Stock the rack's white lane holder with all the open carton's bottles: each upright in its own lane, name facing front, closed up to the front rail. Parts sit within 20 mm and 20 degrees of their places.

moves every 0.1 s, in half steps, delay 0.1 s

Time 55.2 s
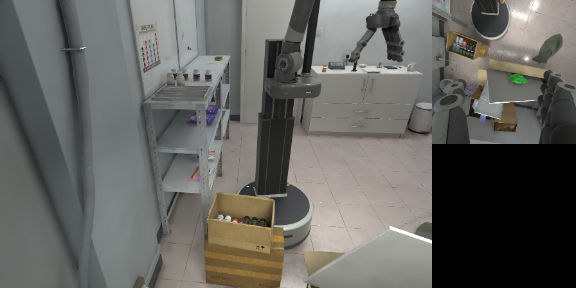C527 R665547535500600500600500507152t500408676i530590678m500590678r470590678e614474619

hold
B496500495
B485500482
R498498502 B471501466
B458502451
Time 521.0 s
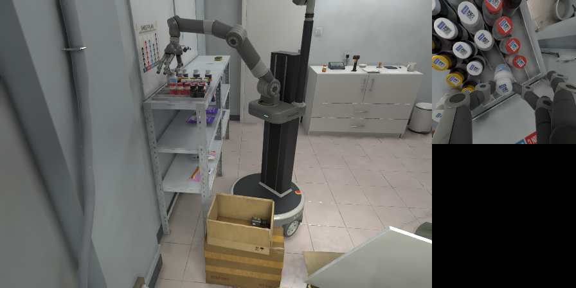C527 R429586672488598483440479423029t500472676i530596676m500525678r470595676e527534647

R500522500
R502514506
R503512512
R502514504506500498500
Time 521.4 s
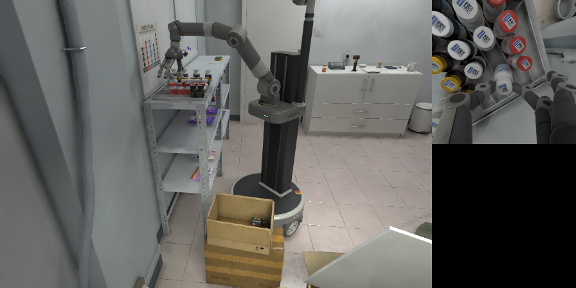C527 R429592672488598483440479423029t500472676i530596676m500525678r470595676e528534646

R501516490514500497500e500508472
R500516476522500498500e504510456
R500514470526500496500
R500508478518500497500
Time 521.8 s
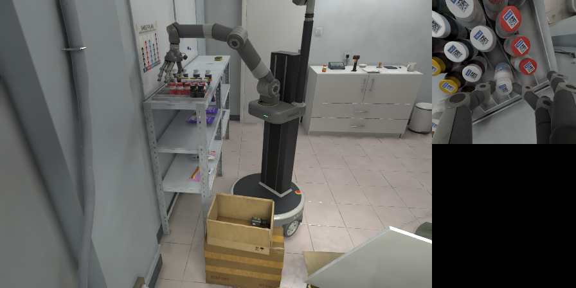C527 R429596670490599495440490421029t500472676i530596676m500525678r470595676e528535641

R499504490510500499500
R500502498
hold
hold
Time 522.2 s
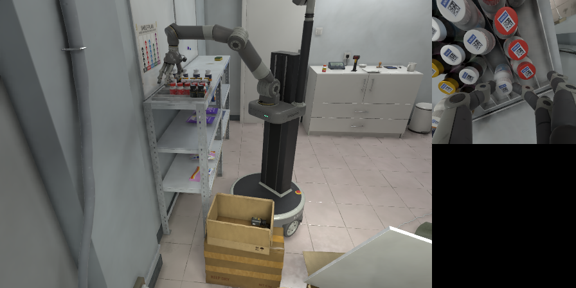C527 R429597668491600502439496421029t500472676i530596676m500525678r470595676e529537636

hold
Rt500506498i500499500m500490497
Rt500502499m500497499
Rt500499500i500501500m500501500
Rt500498500i500501500m500502500
Rt500497500m500503500
Rt500496500m500503500
Rm500503500
Ri500513493r500513493
R500500500500502500500i500520488r500517491
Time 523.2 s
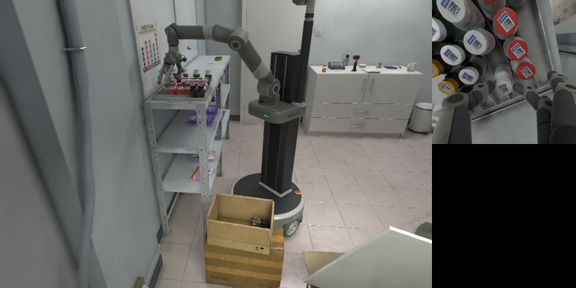C527 R429597668491600502440496420038t500468676i530596676m500529678r470595676e529537636

R500500500500508498500i500520487r500517490
R500500500498516498500t500499500i500514490m500501500r500516489
R500500500496526496500i500510492r500512491
R500500500496532496500t500499500i500507494m500501500r500510492
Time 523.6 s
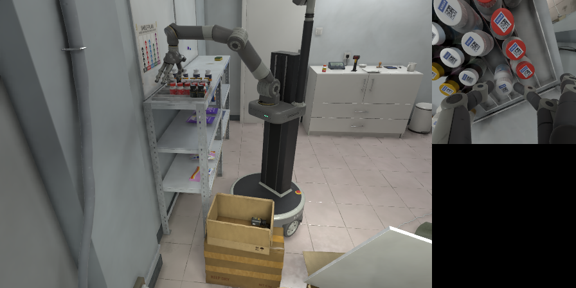C527 R429597668492600502435496424040t500467676i530617663m500530678r470614666e528537636

R498502500496532496500m500501500
R498502500496532494500t500499500i500503498m500501500r500503497
R500500502498534494500
R498500500498532494500e481518492
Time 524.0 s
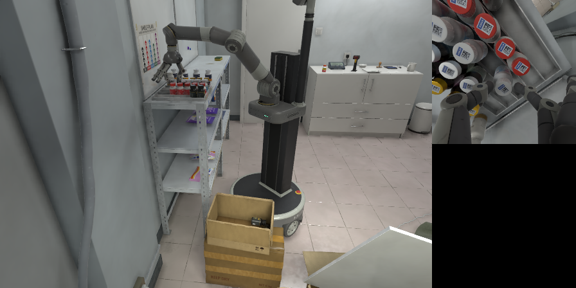C527 R429597668496600501418497443042t500466676i530624657m500531678r470624658e524540635

R500500498498526496500r500503497
R500500500498518498500i500501498
R500500500498510498500
R500500500i500503497
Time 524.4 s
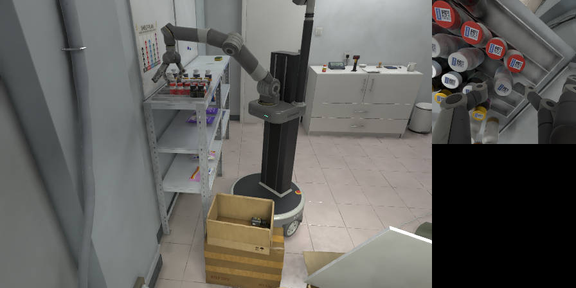C527 R429597668499600500408499460042t500466676i530623659m500532678r470622660e521543634

hold
hold
Rt500504500i500503497m500495500r500503497
Rt500505500m500494500
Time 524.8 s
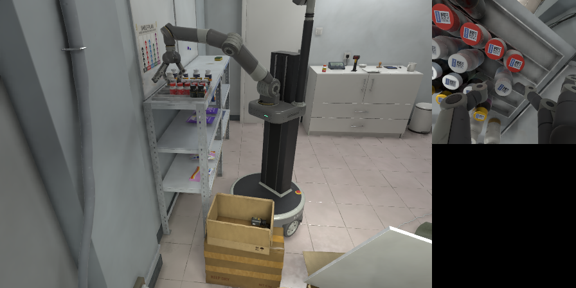C527 R429597668500600500408500462042t500466676i530622659m500532678r470622660e520543635

Rt500505500
Rt500505500m500494500
Rt500505500i500504496m500494500
Rt500501500m500498499
Rt500503499i500502498m500495498r500502499
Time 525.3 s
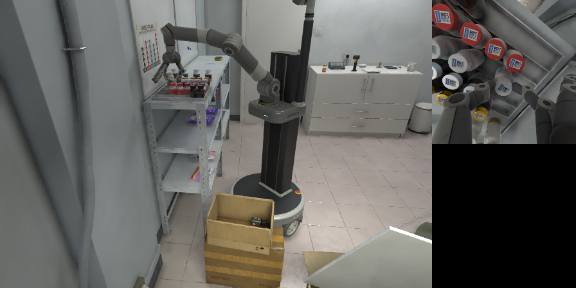C527 R429597668500600500408500462031t500471676i530620661m500525679r470621660e521543635

Ri500500499r500499501
R502500500500498500500t500505498i500499501m500494498r500498502
R510496499500492500500t500504499r500496503
R520494498500484500500i500501499
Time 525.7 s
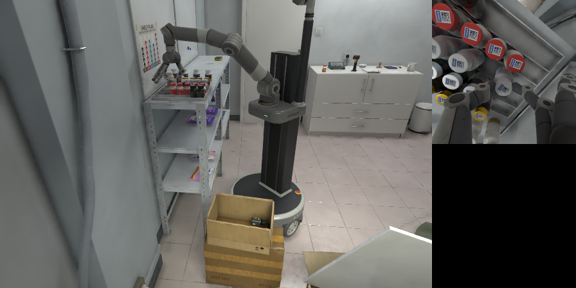C527 R429597668500600500408500460030t500472676i530617664m500525678r470620661e521543635

R528496496500480500500r500497502
R532496497500476500500i500499500r500496503
R534498497500474500500i500497502r500495504
R532498497500476500500i500495503r500495503e535480495
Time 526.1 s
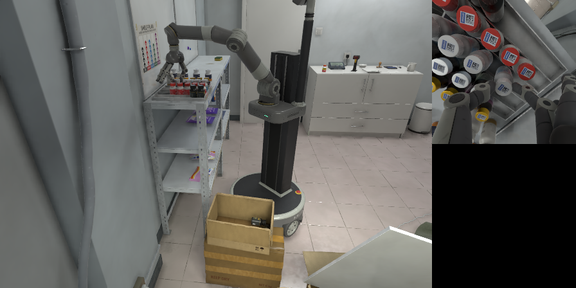C527 R435596667499600500416499446030t500471676i530616664m500525678r470615665e527538634

R526502496502480500500i500494504r500497502
R518506495502486500500
R508504499500492498500
hold
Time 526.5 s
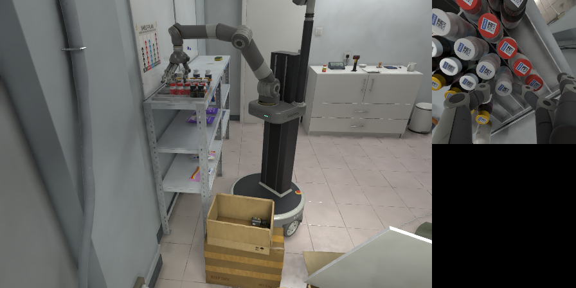C527 R441597666499600500424499435030t500471676i530611667m500525678r470612667e534534633

R500500500
hold
Rt500503499m500496499r500499500
R500502500t500501500m500498500
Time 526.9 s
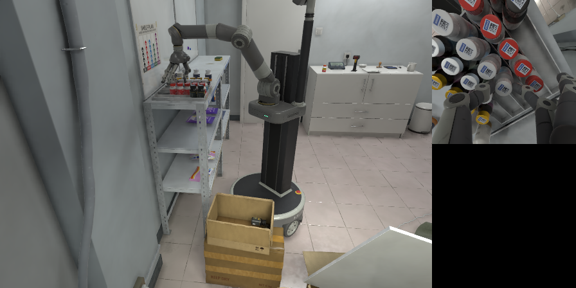C527 R441597666500600500424500434030t500471676i530610668m500525678r470611667e534534634

Rt500499500m500501500r500501500
Rt500498500m500502500r500501500
Rt500496500m500503500
Rt500496500m500504500
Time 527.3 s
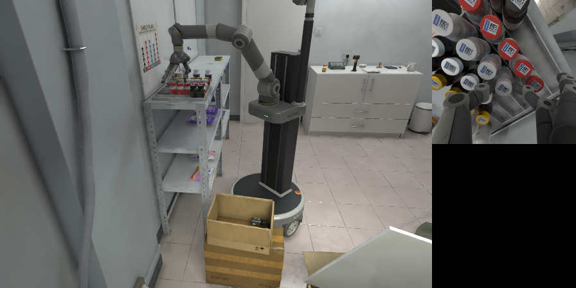C527 R441597666500600500424500435033t500470676i530610668m500527678r470612667e534534634

Rm500503500
Rt500499500i500507495m500502500r500507495
R500494500i500510493r500510492
R500472500i500511492r500510492
R502450496i500508494r500507494
